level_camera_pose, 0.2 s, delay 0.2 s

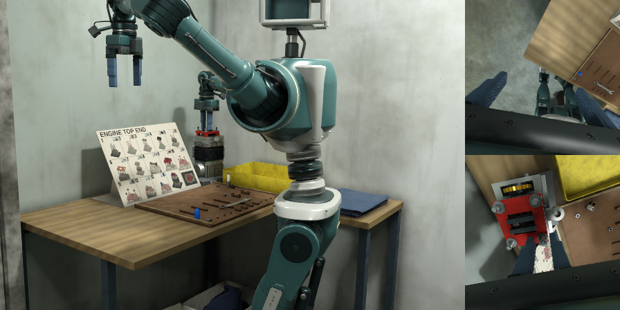R -109 262 2124, -1 100 1, 73 1 -68, 24. L -288 47 1349, 0 100 0, 34 0 94, 110. Base. Camera 1330, 0 18 98, 100 -2 0
R473566781499600501573501432024 L428512587500600500534500594110 B500500500

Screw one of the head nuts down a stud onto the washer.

R473566781499600501599500514024
